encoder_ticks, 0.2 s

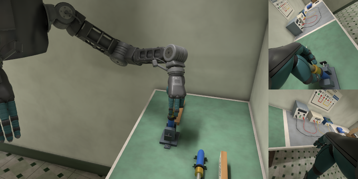R joints 83 33 -75 99 -127 85 -117, 605 -84 286, 0 0 -100, 100 0 0, 96, tips 15 -12 123, 21 106 124, 4 106 125, -13 107 122. L joints 25 47 -3 81 67 -77 -36, 580 471 135, -1 1 -100, -85 53 1, 30, tips 16 -24 125, 24 -68 125, 6 -69 125, -10 -41 60. Torso joints 366. Base. Camera 1217 -104 633, -76 48 -43, 53 85 0
2990,2420,1199,3175,598,3021,714,96,15,-12,123,21,106,124,4,106,125,-13,107,122,2333,2585,2018,2970,2809,1170,1639,30,16,-24,125,24,-68,125,6,-69,125,-10,-41,60,366,0,0,2048

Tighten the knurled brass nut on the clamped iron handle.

2990,2420,1198,3174,597,3020,714,96,15,-12,123,21,106,124,4,106,125,-13,107,122,2257,2573,2044,3094,2605,1223,2010,30,16,-24,125,24,-69,125,6,-69,125,-10,-40,64,367,0,0,2048
